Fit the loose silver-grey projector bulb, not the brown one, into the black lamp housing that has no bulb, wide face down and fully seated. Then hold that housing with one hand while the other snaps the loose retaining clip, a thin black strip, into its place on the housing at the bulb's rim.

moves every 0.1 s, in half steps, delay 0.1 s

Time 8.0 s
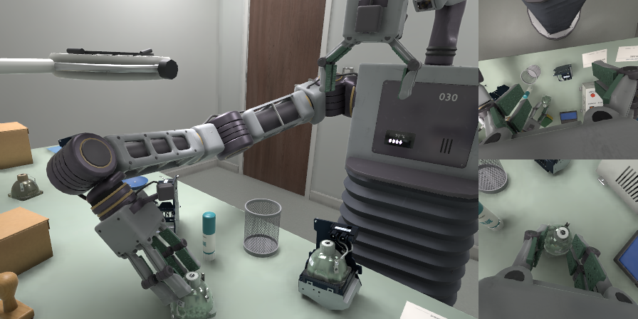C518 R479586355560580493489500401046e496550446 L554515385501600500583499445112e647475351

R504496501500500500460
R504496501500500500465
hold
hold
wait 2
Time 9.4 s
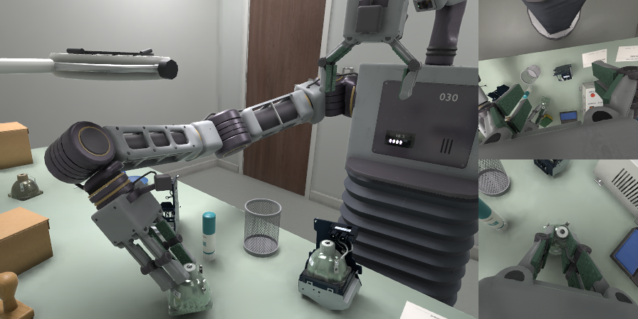C518 R474582358558580490482500402024e493549452 L554515385501600500583499445112e647475351

R423494567500534500500e474500563
R418494569500536500500e475496565
R420494568500536500500e481496561
R425496567500536500500e485498561
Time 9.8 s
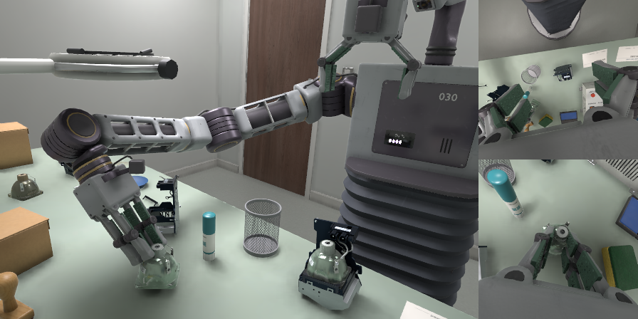C518 R457581372555580475459500409024e487550467 L554515385501600500583499445112e647476351

R429494567500538500500
R436494565500538500500
R441492563500538500500
R448492561500536500500
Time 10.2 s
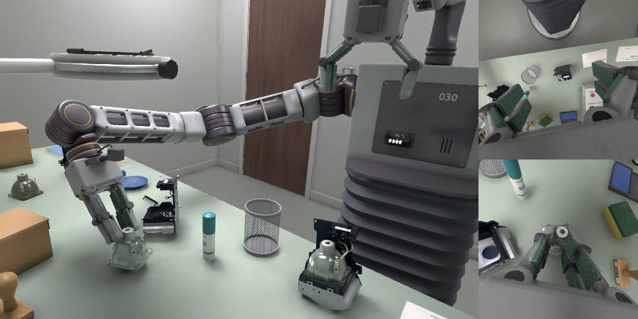C518 R443581385547580461436500423024e485550482 L554515385501600500583499445112e647475351

R450494562501536503500
R450494562501536503500
R453494561500538500500
R459494557500538500500
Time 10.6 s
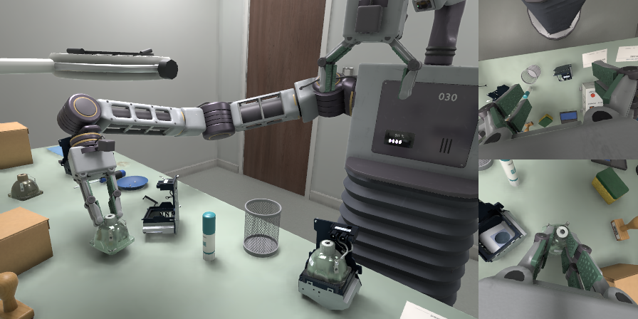C518 R431580398534580451418500443024e485549497 L554515385501600500583499445112e647476351

R466494555500538500500
R476494551500536500500e508478568
R484496547500536500500
R495496541499536502500
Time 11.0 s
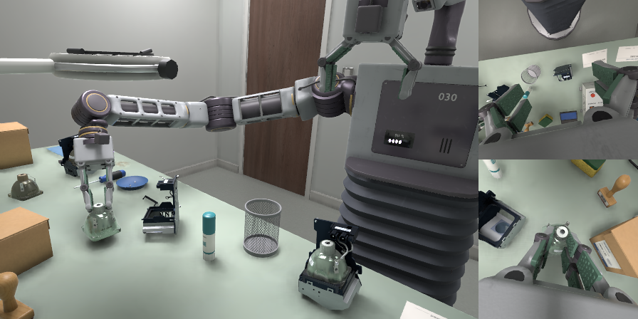C518 R424580409520580443406500467024e487544512 L554515385501600500583499445112e647476351

R501496537499538502500
R508496535500538500500
R510496534500536500500 L504498501
R510496534500536500500 L499502504503496503500
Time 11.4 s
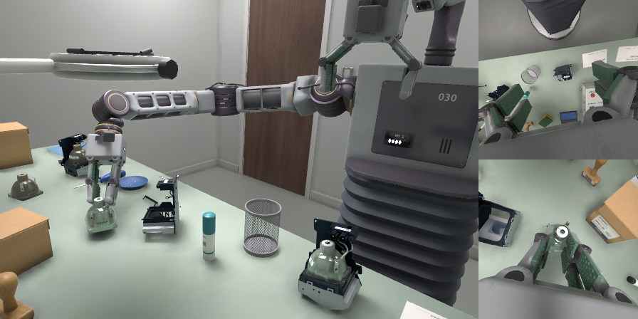C518 R424581416504580440400500494024e491532527 L554515385501600500583499445112e647476351

R510496534500536500500 L493508508509490505500
R510496534500536500500 L487516512513484510500
R510498534499536502500 L479522515518480514500
R511498532499538502500 L476526517522476515500
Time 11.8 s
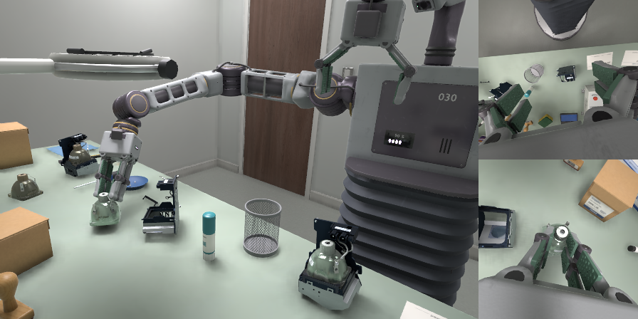C518 R426581423488580441402500520024e496514535 L551518387496600507587507452112e648479349

R510496534500538500500 L474526518522474515500
R510496534500536500500 L473528520521474517500
R510498534500536500500 L473526520523474518500
R511498532500534500500 L475526520523476518500e512524481
